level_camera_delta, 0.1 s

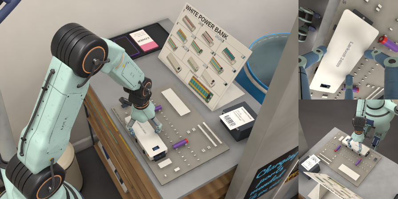R -14 1012 766, 10 99 8, 87 -12 49, 85, tips 0 -59 147, 38 25 147, -40 26 147. Base. Camera 1062, 0 74 67, 100 0 0

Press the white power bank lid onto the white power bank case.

R500501500500500500503t500498500i502501500m498501500 B500500500
